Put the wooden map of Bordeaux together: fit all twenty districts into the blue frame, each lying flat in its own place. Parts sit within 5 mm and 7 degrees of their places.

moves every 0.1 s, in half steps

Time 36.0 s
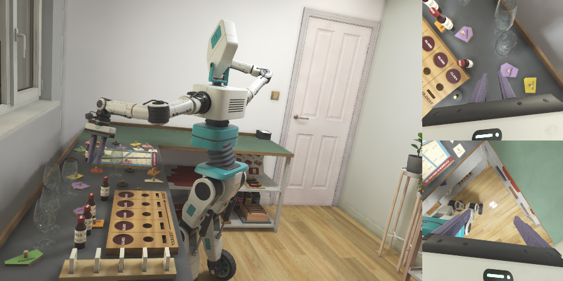C513 R519552804500600500554500584128e591501794 L384622590494597477403500525031e455553572

L523504395498470500500
L523516397498470500500e537516490
L523528399500470500500e530518494
L523538401500470500500e522510495
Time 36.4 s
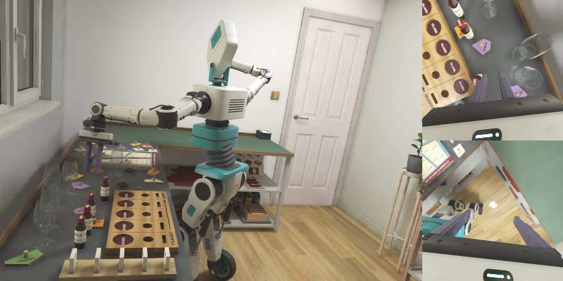C513 R519552804500600500554500584128e591501794 L390625567500597476400500502031e464556569

L521544403498470500500e510508499
L523548405498470500500
L521548409498470502500
L518546423498470502500
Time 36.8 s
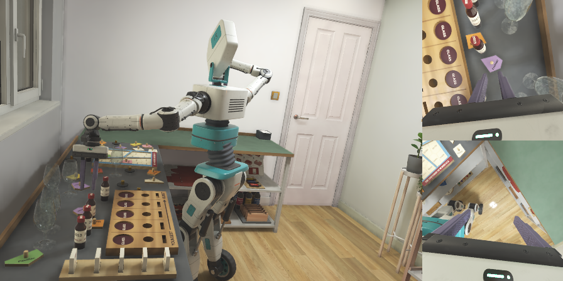C513 R519552804500600500554500584128e591501794 L395636546505597477402500479031e465557569

L511542442498474500500
L506528468500482500500
L501516490500492502500
L500508498498496502500
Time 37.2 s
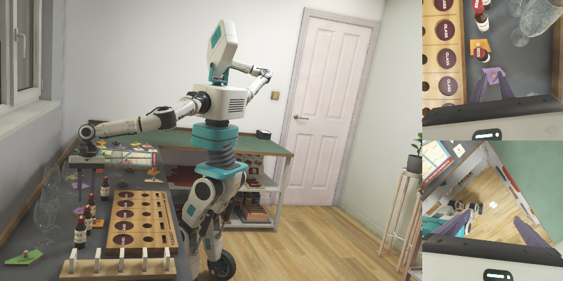C513 R519552804500600500554500584128e591501794 L396642538508597478406500465031e461557570

hold
hold
L500510500e496510502
L498522500
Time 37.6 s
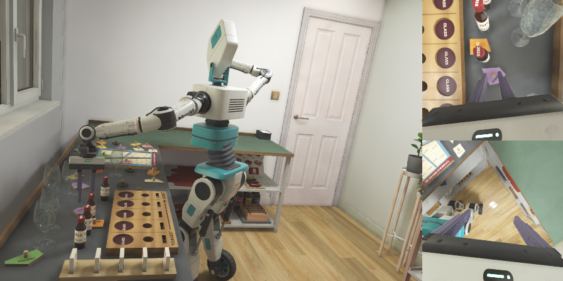C513 R519552804500600500554500584128e591501794 L396644538508597477407500464031e461558570

L498528500
L498528500
L500524500
L498516500
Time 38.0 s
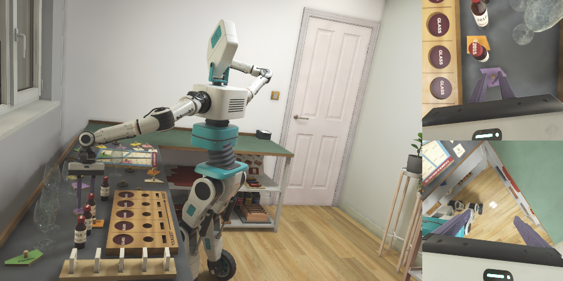C513 R519552804500600500554500584128e591501794 L396650538508597477407500464031e459558571

L500508500
hold
L502500500502500500469
hold
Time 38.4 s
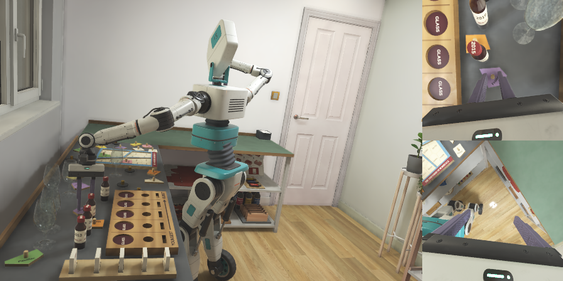C513 R519552804500600500554500584128e591501794 L396651538508597477407500464031e459558571

L500500500
hold
hold
hold
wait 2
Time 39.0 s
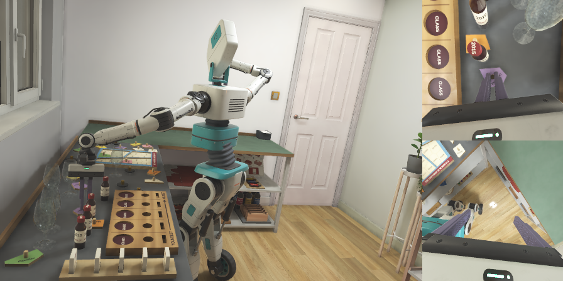C513 R519552804500600500554500584128e591501794 L396651538508597478407500464011e459559571

L500490500
L500476500
L500456500
L500442504e516496493
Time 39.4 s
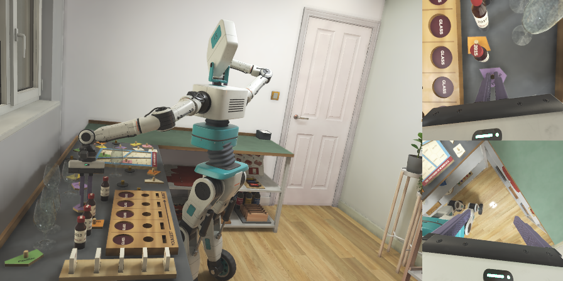C513 R519552804500600500554500584128e591501794 L396645538508597478407499464011e460557570

L497444520e514500495
L494450540498502498500
L491448560498512498500
L488442571500522498500
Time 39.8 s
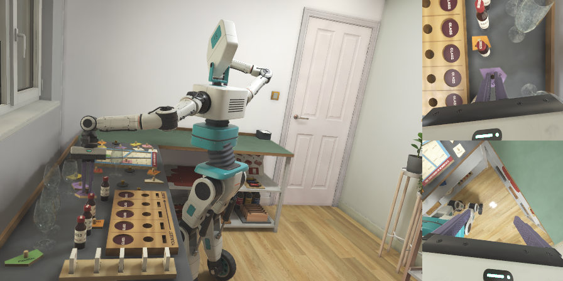C513 R519552804500600500554500584128e591501794 L395633546508597476405500468011e464556569

L486432575502528500500e510498497
L486426575502532500500e504498498
L486424575500534498500e498494500
L486422577500534498500e486496503
